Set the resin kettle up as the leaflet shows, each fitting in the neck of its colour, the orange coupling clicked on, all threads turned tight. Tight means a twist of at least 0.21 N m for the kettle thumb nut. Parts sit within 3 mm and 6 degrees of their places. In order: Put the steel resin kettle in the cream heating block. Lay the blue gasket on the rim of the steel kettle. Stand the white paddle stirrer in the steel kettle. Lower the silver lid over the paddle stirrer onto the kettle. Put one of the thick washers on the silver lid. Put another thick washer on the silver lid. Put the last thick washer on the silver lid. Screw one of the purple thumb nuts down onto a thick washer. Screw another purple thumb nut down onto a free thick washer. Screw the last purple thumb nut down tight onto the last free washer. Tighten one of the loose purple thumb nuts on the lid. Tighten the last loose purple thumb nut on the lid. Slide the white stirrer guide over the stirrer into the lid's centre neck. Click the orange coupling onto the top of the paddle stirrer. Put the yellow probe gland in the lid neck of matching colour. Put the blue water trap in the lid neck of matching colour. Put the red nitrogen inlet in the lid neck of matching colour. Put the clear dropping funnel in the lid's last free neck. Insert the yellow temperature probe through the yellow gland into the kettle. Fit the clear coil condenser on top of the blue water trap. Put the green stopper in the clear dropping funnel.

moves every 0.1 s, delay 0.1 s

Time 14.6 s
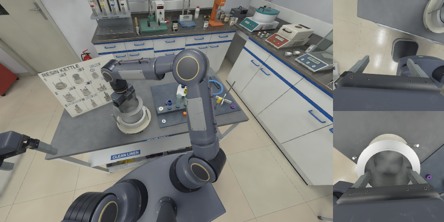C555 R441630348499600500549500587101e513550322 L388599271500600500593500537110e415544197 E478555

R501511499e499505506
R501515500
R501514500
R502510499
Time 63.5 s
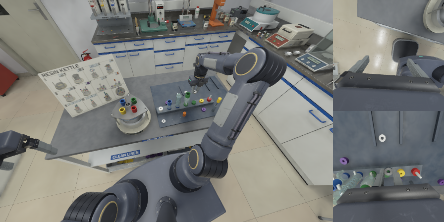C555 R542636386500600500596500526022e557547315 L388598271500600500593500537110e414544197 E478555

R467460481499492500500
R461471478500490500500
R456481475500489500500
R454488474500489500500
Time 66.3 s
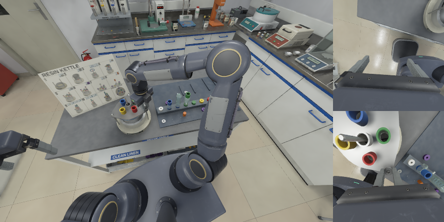C555 R466630344500600500560500580022e534544317 L388598271500600500593500537110e414544197 E478555

R501506499
hold
R501500499499500500500
hold
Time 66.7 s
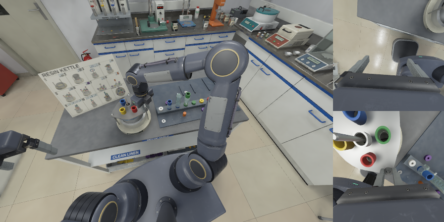C555 R466631344500600499560501580022e534544317 L388598271500600500593500537110e414544198 E478555

hold
R501500499500500500513
hold
hold
hold
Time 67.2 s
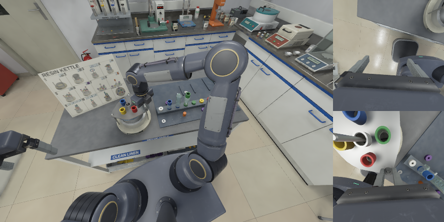C555 R466631344500600499560501580033e534544318 L388598271500600500593500537110e414544197 E478555

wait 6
R502500499
hold
hold
hold
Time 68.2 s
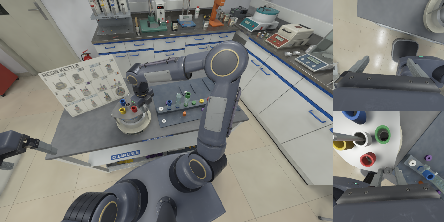C555 R466632344500600499560501580035e534544318 L388598271500600500593500537110e414544197 E478555

R501488499
R502477499500500500505
R504474499501499500500
R507479499
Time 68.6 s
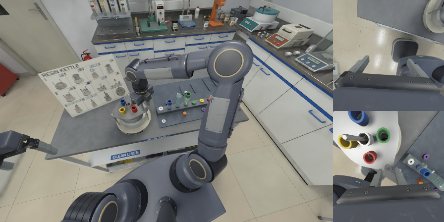C555 R467624344500600499560500580035e536543315 L388598271500600500593500537110e414544197 E478555

R514493499500498500500
R521508499500497500500
R523519499500497500500
R523525499500497500500
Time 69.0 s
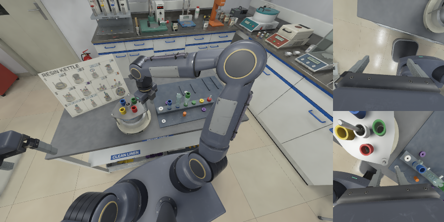C555 R474626344500600500557500582040e541541312 L388598271500600500593500537110e414544198 E478555

R523532499500496500500
R525539499501496500500
R526542499501496500500
R525540499500496500500
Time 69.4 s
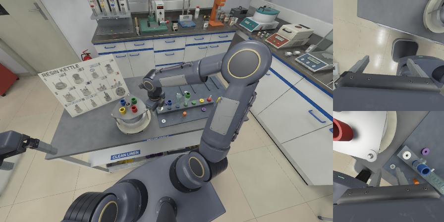C555 R484642343500600500552500585040e544542313 L388598271500600500593500537110e414544197 E478555

R522534499500497500500
R516525499501498500500
R509513499
hold
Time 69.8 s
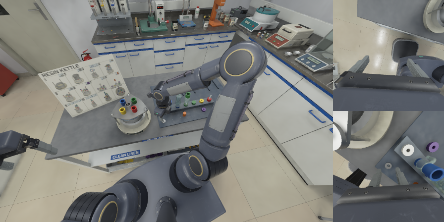C555 R491654343500600501549500587040e544544316 L388598271500600500593500537110e414544197 E478555

R501500499500500500500
hold
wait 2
R500508499
R500517498499500500500e496508513
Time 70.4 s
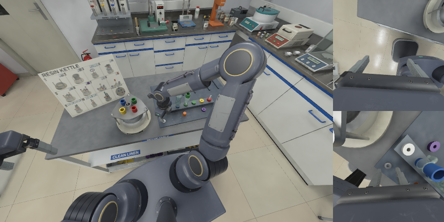C555 R491655343500600500549499587040e544545317 L388598271500600500593500537110e414544198 E478555

R500520498
R500519499
R500515499
R500510500
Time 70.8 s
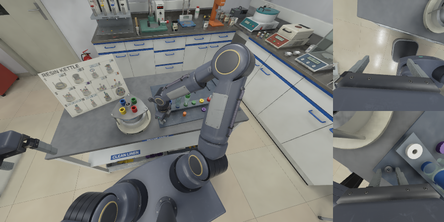C555 R491663343500600499549500587040e541548323 L388598271500600500593500537110e414544197 E478555

R501505500
hold
hold
R500499499500500500460
hold
